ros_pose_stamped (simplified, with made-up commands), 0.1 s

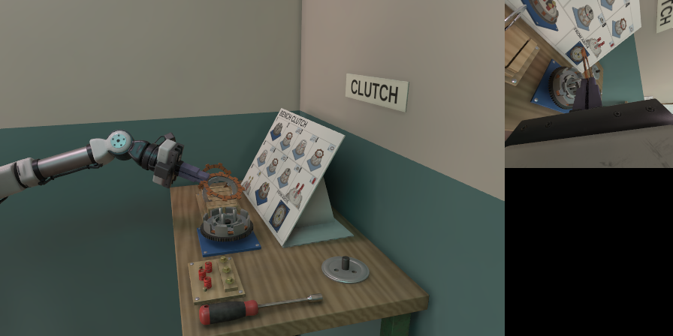R 742 123 150, 67 -65 -36, 11 -39 91, 2. Base. Camera 345 -682 464, 53 79 -31, 82 -57 -2
pose: {position: {x: 0.7419, y: 0.1228, z: 0.1501}, orientation: {x: 0.788, y: 0.241, z: 0.275, w: 0.495}}
gripper: {position: 0.0023}
base: {forward: 0.0000, left: 0.0000, turn_left: 0.000}

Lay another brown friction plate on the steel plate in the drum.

pose: {position: {x: 0.7286, y: 0.0959, z: 0.1150}, orientation: {x: 0.736, y: 0.302, z: 0.246, w: 0.554}}
gripper: {position: 0.0005}
base: {forward: 0.0001, left: 0.0002, turn_left: 0.000}
